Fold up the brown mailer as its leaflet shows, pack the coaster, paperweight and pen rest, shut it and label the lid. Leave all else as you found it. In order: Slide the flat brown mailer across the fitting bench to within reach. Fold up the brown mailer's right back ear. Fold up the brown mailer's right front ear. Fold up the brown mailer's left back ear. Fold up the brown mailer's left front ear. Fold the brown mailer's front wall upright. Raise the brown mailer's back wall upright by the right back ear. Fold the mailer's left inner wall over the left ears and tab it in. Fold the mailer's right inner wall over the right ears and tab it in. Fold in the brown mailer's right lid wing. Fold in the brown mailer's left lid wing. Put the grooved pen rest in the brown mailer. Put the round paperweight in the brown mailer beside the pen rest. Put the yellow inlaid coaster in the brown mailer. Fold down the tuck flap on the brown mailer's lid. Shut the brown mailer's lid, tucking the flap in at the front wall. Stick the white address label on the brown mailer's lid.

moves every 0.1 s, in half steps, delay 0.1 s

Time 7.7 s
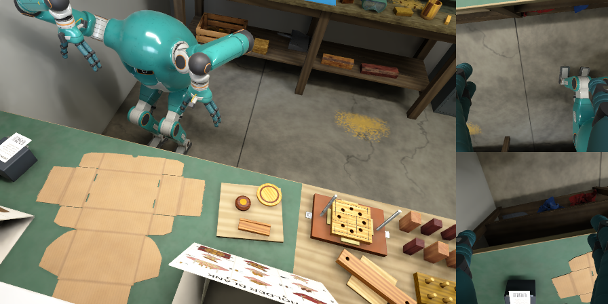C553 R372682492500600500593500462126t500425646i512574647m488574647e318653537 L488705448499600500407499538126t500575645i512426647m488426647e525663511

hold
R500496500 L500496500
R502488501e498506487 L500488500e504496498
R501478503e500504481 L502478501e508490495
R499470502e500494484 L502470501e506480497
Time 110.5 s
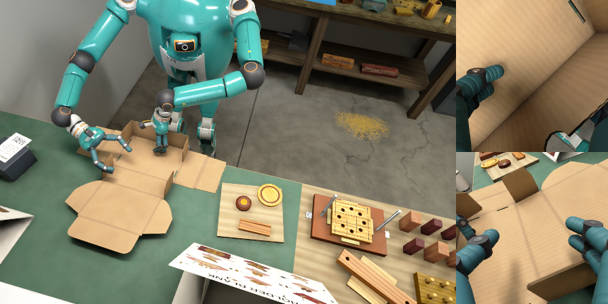C553 R420717404581541459449517416077t500453646i512545646m488550646e366693503 L444733438472596499454487588071t500543645i512461646m488448644e531659455

R498504508499502497500m500492501e488502512
R495502516
R495500525499504495500m500492500
R496500530497504494500m500492500
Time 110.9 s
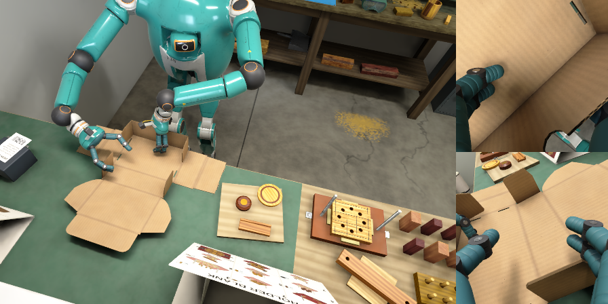C553 R419717406582540458448517416077t500453646i512545646m488549647e364693505 L444733438472596500455487588071t500543645i512461646m488449645e531659455

R499502534497502494500
R501500533498500492500m500492500
R506502534496502491500m500491500
R506504534496502491500
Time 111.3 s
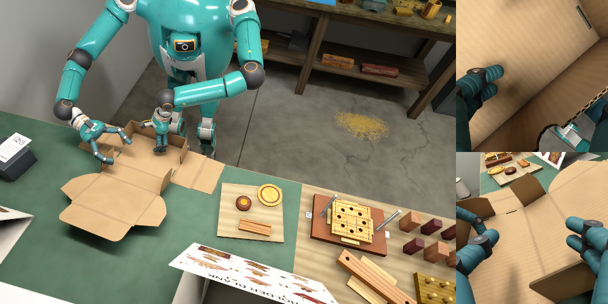C553 R418715412583534455448515416076t500453646i512545646m488548646e359697512 L444733439471596500455486588071t500545645i512461646m488452645e532659455

R503508530498502492500
R503512523500502493500m500491501
R504516514
hold
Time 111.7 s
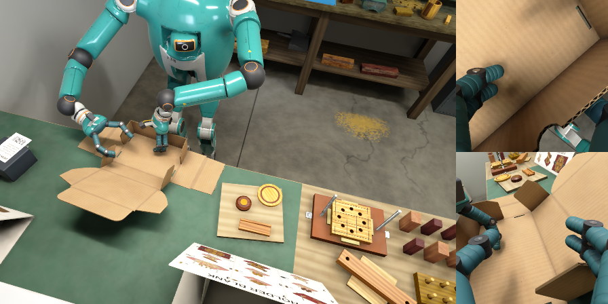C553 R419712417584528453448512416076t500453646i512545646m488547646e357701518 L444733439471596500455486588071t500545645i512461646m488453645e532659455

hold
R502518508505502496500t500503500i500495500m500491500
R503518515502504492500t500511500i500489500m500487500
R502518520501504491500m500488500
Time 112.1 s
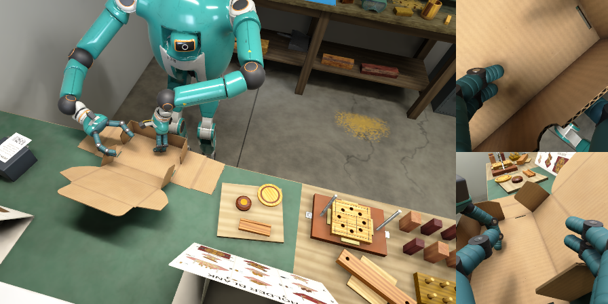C553 R419712418583527452448512416074t500453646i512545646m488545646e357701520 L444733439471596500455486588071t500545645i512461646m488453645e531659455

R503520523501502491500t500504500i500495500m500495500
R505524524501498491500t500504500i500497500m500495500
R503524523499494490500i500498500m500495500
R501526522499492490500m500495500
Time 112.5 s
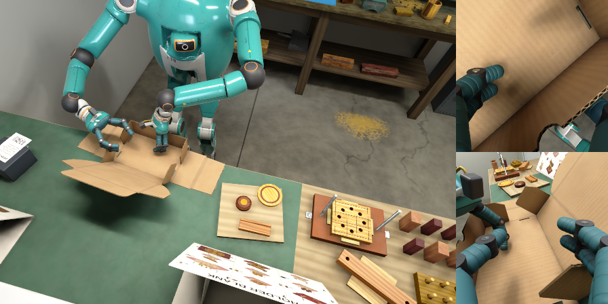C553 R420712422584522450448509415059t500462646i512536646m488541646e357704524 L444733439471596500455486588071t500545645i512461646m488453645e531659455

R501528522500494493500m500495500
R501530522500494493500m500495500
R501532522500494493500t500503499i500498500m500498500
R502530517501494494500t500507499i500495500m500496500
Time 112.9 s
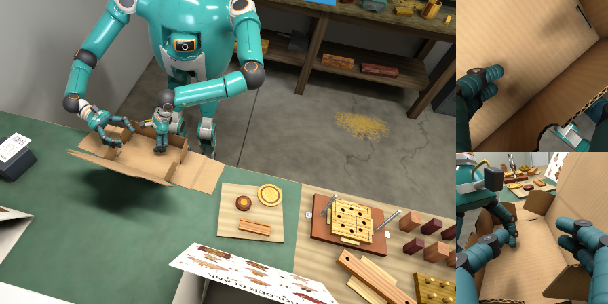C553 R421712427587517454453505412054t500465646i512534646m488537646e358708527 L444733439471596500455486588071t500545645i512461646m488452645e531659455

R502530513503496495500t500499500i500500501
Rt500498500i500501500
hold
R497522498
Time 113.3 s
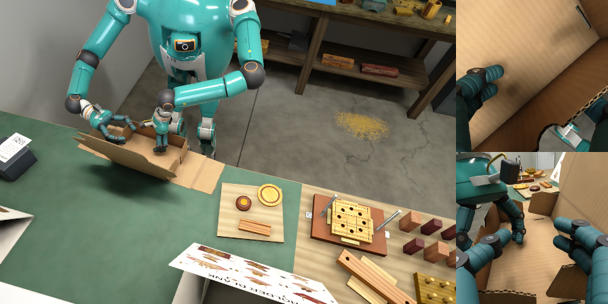C553 R422714431589514456455502410049t500466645i512533647m488532646e359710530 L444733439471596500455486588071t500545645i512461646m488452645e531659455

Rm500503501
hold
Rt500501500i500498500m500500501
R496522495t500510500i500490500m500490500
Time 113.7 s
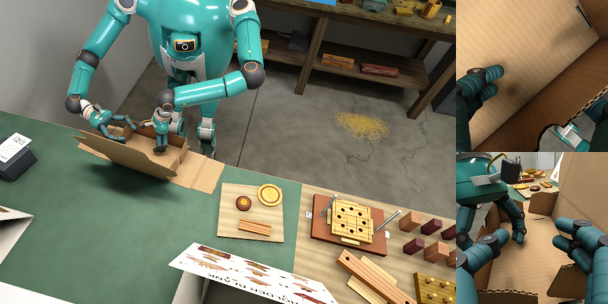C553 R422714431589514456455502411050t500465645i512534647m488532647e359710530 L444733439471596500455486588071t500545645i512461646m488452645e531659455

R494522494t500512500i500488500m500488500
R494520494505498496500t500512500i500488500m500494500
R496518495t500505500i500495500m500496500
R497516498505498496500
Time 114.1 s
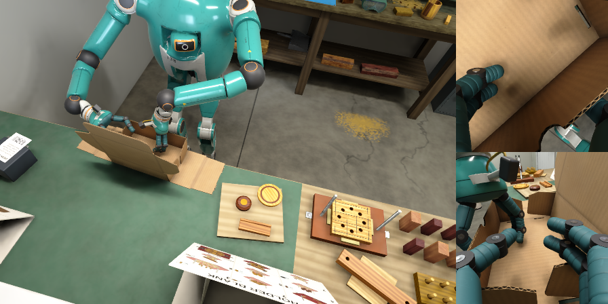C553 R421715430589514457456503410029t500476645i512524647m488520647e359710530 L444733438471596500455486588071t500545645i512461646m488452645e531659455

R497518498504498498500t500506498i500495498m500495498
R496516495504498498500t500513496i500490497m500491497
R496516495504498498500t500515494i500488496m500490496
Rt500497502i500501501m500506502
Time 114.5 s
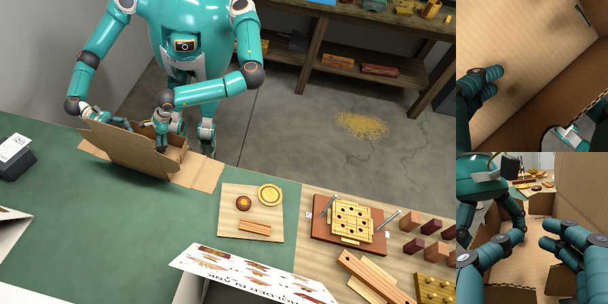C553 R421715431590513458457503410015t500483644i512518645m488513645e360710529 L444733438471596500455486588071t500545645i512461646m488452645e531659455

R497514498502498497500m500511504
R497514498501498498500m500515505
R497514498503498499500m500512503
R498514499503498499500m500510502
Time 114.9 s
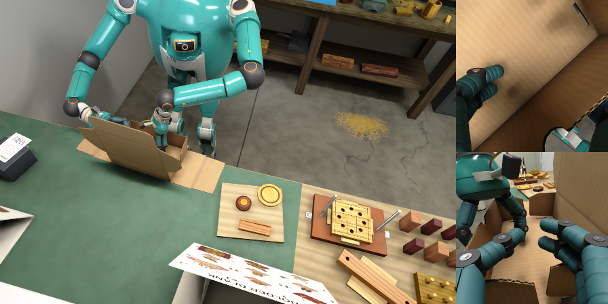C553 R420715431591512459459503409018t500481645i512518646m488516646e360710529 L443733438471596500455487588072t500545645i512461646m488452645e531659455

R497516501501498498500
R499516502500498500500m500507501
R497518501500498500500
R497516501500498500500
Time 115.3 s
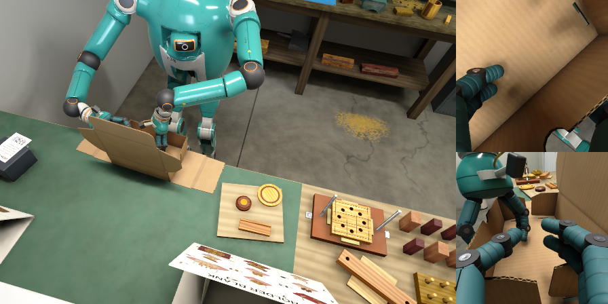C553 R421716432591512461460501408023t500480646i512518646m488521648e360710529 L443733438471596500455487588072t500545645i512461646m488452645e531659455

R497516501500498500500m500503500
R497518501500498500500
R499518502500500500500m500501500
R498518503497500501500m500501500
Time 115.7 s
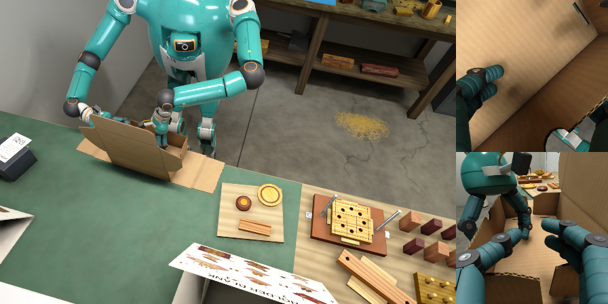C553 R421716433592512462462498408023t500480646i512518646m488522647e360711529 L443733438471596500455487588072t500545645i512461646m488452645e531659455

R497520501494498503500
R497520501491498504500m500500499
R500520500491498504500
R501524503492498505500m500499500
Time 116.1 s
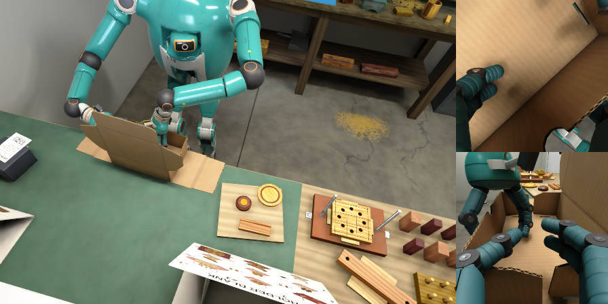C553 R421717434592512462463491408023t500480646i512518646m488522647e361712530 L443733438471596500455487588072t500545645i512461646m488452645e531659455

R501526503494498503500
Rm500498500
R502526501497500501500m500497500
Rt500497500
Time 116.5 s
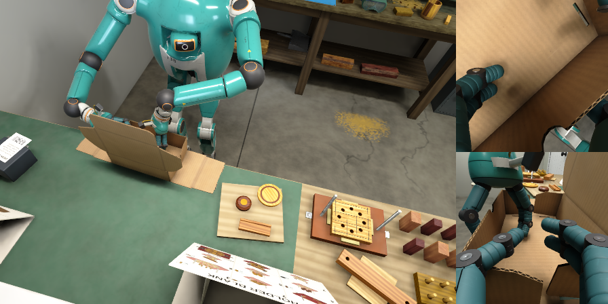C553 R421717434592512463464487408021t500482645i512518646m488522647e361712530 L443733438471596500455487588071t500545645i512461646m488452645e531659455

Rm500497499
Rt500496500m500497499 L499502497500500500500
hold
R499526502t500496501
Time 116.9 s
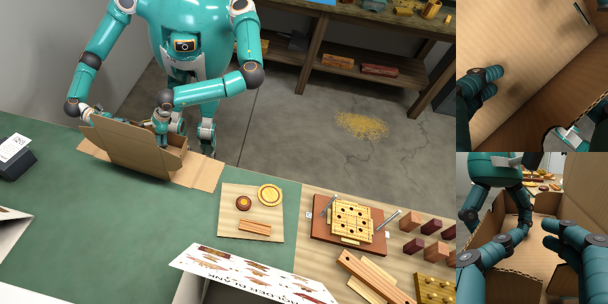C553 R421717434592513463464487408020t500482645i512518646m488519646e361712530 L443733438472596499455488588071t500544645i512461646m488453646e531659455

Rt500496501
hold
Rm500500501 L499502497500500500500
hold
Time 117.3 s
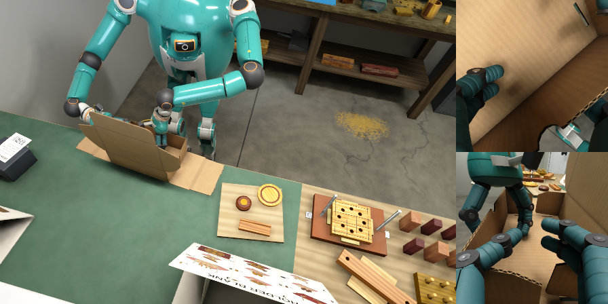C553 R421717434592513463464486408021t500480645i512518646m488518646e361712530 L443733438472596499455488588069t500543645i512461646m488454646e531659455

Rm500501501
hold
Rm500501500 Lt500499501i500498501m500499501
R501528503504500498500 Lt500508502i500488502m500491502
R501530503506500497500 Lt500522502i500478502m500482502
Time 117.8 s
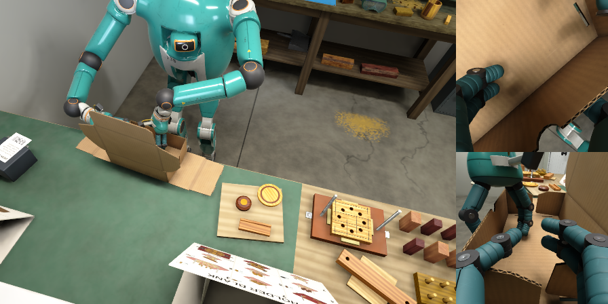C553 R421717434592513462464486408021t500480645i512518646m488518647e361712530 L443733438472596498455488589068t500543645i512460647m488454646e531659455

R501530503505500496500m500501500 Lt500528499i500475500m500479500
R499530502505500496500 L500506500503500499500t500520498i500480498m500481498
R499530502 L504508505508498502500t500512498i500487498m500481496
L506500506510496503500m500484496
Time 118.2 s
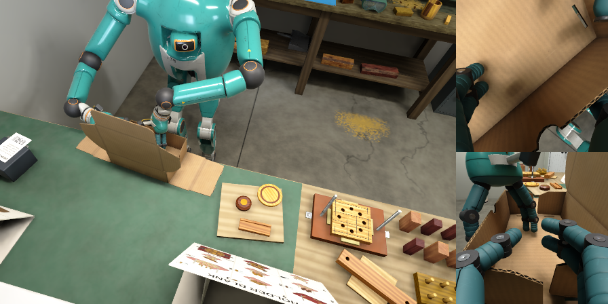C553 R421718434592513463464492407022t500479645i512518646m488518647e361711530 L443732438472596498455488588114t500568646i512435648m488438648e531659455

Rt500498501m500502500 L507486504m500487496
L506460501m500496499
L511426497t500499500m500504502
L515412497m500506502
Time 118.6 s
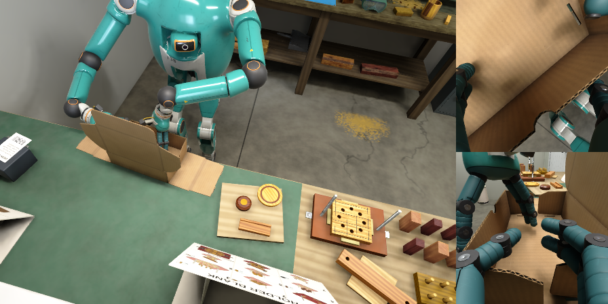C553 R421718434592513464464493407022t500479646i512518646m488518647e361711530 L445728439470595501453484587126t500573646i512428647m488422644e534657455

Rt500499500 L513422498m500506502
L508448498e509466501
L504478498
Rt500499500
